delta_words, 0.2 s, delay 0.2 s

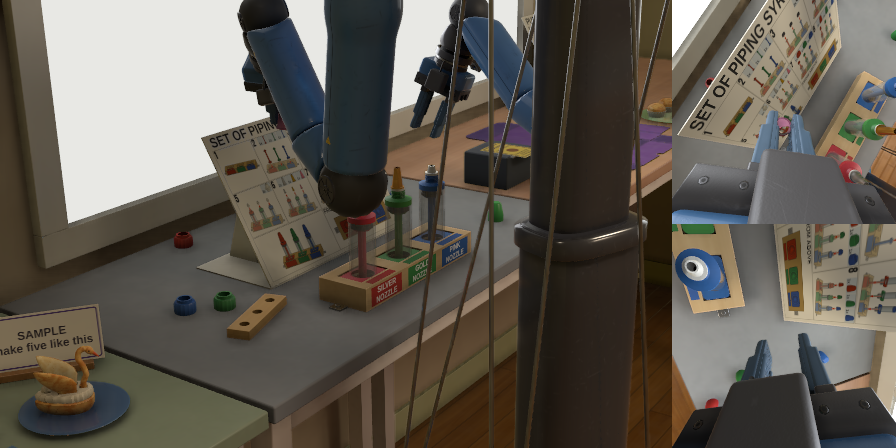R 156 477 1932, -35 93 8, -79 -34 51, 34. L -104 406 1757, 7 84 54, 96 10 -27, 16. Base. Camera 1554, -1 33 95, 100 3 0

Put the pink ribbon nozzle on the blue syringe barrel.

R right 0 L right 111 down 29 away 25 tipnear 4 cw 17 tipright 3 close 15 B500500500
